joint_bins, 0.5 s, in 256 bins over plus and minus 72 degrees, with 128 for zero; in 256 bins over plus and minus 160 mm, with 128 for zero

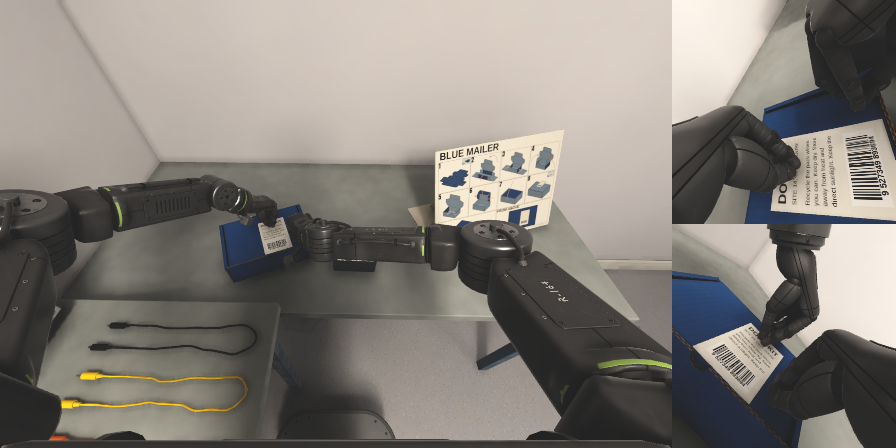R joints 65 11 -98 83 12 -45 75, 557 113 104, 25 17 -95, 81 50 30, 0, tips 12 36 104, 18 42 106, 3 42 105, -11 42 102, -23 44 92. L joints 82 40 -113 75 99 -27 -8, 607 190 98, -5 0 -100, -78 63 4, 0, tips 11 -39 103, 19 -43 105, 3 -44 106, -11 -42 102, -23 -44 92. Torso joints 802. Base. Head 0 50. Camera 132 1 668, 64 0 -77, 0 -100 0

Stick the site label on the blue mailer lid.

125 127 128 123 126 132 128 0 128 127 127 128 129 128 128 128 128 128 128 128 128 128 128 128 128 128 127 129 128 127 0 128 128 128 128 128 128 128 128 128 128 128 128 128 128 128 128 128 128 128 128 128
